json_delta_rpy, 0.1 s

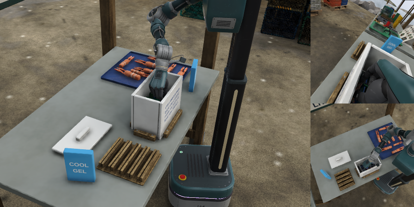R 275 214 157, -19 8 -98, 37 93 0, 10, tips 15 30 125, 15 65 125, 6 44 69, -10 41 61, -21 40 56. Base. Camera 316 1521 1063, 0 -81 -58, -100 -3 4

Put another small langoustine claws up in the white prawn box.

{"arm": {"position": {"x": -0.3, "y": 0.2, "z": -3.6}, "grip": 0.00}}
